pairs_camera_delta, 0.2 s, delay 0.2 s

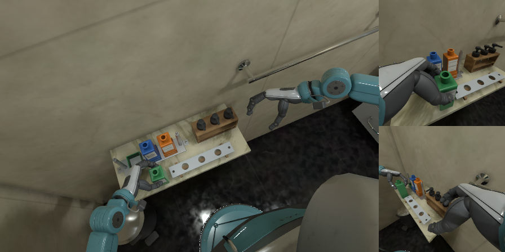R 231 -24 727, -37 76 54, -75 -58 32, 67, tips 15 6 124, 21 88 125, 4 88 125. L -112 166 774, 66 8 75, 35 85 -40, 44, tips 15 -15 124, 21 -73 126, 4 -75 125. Base. Camera 859, -7 -40 -92

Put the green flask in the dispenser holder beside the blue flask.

R: grip=-1 thumb thumb_x=+0 thumb_y=+0 thumb_z=+0 index index_x=+0 index_y=+0 index_z=+0 | L: position x=-1 y=-3 z=-8 grip=-18 thumb thumb_x=+2 thumb_y=-26 thumb_z=-5 index index_x=-1 index_y=+15 index_z=-4 middle middle_x=+0 middle_y=+10 middle_z=-2 | base forward=+0 left=+0 turn_left=+0.0
